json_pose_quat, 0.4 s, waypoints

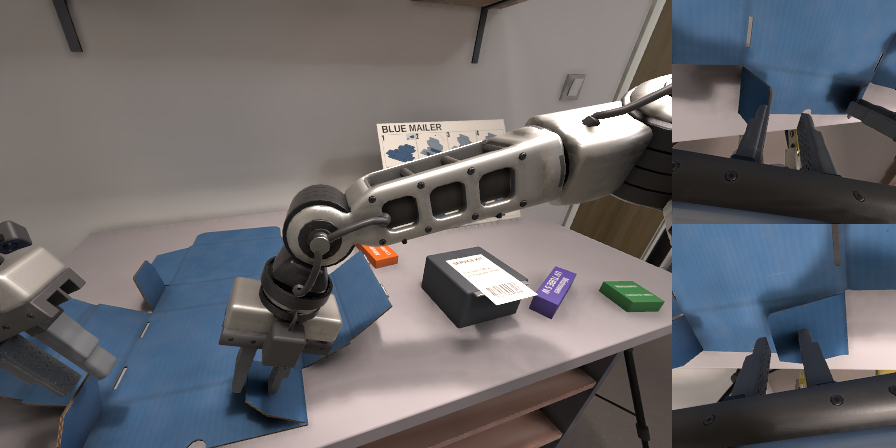R 347 49 46, -2 38 -93, 6 -92 -38, 30. L 342 212 97, 3 -37 -93, 6 -93 37, 30. Base. Camera 131 -13 348, 89 -12 -44, -14 -99 0
{"right": {"position": [0.347, 0.049, 0.046], "rotation": [0.193, -0.981, -0.034, 0.005], "gripper": 0.030}, "left": {"position": [0.342, 0.212, 0.097], "rotation": [0.188, 0.982, 0.035, 0.008], "gripper": 0.030}, "base": [0.000, 0.000, 0.000]}

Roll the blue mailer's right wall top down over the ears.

{"right": {"position": [0.345, 0.034, 0.060], "rotation": [0.131, -0.991, -0.036, -0.019]}, "left": {"position": [0.434, 0.241, 0.112], "rotation": [0.092, 0.995, 0.033, 0.021]}, "base": [0.000, 0.000, -0.001]}
